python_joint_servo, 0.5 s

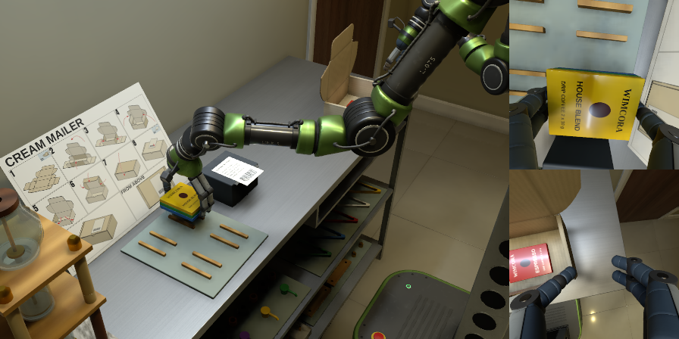R joints 34 -11 123 41 -106 63, 424 -355 138, 42 -17 -89, -8 -99 15, 48, tips 0 -33 146, 12 32 146, -12 32 146. L joints 33 21 74 19 -59 143, 581 523 65, -1 7 -100, 100 4 0, 96, tips 0 57 146, 12 -57 147, -12 -56 147. Torso joints 740. Base. Camera -119 1242 891, 46 -66 -59, -82 -57 0
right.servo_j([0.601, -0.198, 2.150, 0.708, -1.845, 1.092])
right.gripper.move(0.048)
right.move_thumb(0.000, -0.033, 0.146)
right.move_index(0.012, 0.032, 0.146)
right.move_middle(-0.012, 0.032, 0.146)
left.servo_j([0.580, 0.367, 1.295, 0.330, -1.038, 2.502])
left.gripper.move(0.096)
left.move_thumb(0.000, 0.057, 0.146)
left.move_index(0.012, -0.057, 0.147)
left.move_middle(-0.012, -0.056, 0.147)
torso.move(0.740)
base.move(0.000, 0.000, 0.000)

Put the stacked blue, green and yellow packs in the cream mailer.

right.servo_j([0.599, -0.197, 2.148, 0.707, -1.844, 1.093])
right.gripper.move(0.049)
right.move_thumb(0.000, -0.034, 0.146)
left.servo_j([0.461, 0.194, 1.749, 0.362, -1.329, 2.319])
left.gripper.move(0.081)
left.move_thumb(0.000, 0.053, 0.146)
left.move_index(0.012, -0.053, 0.147)
left.move_middle(-0.012, -0.053, 0.147)
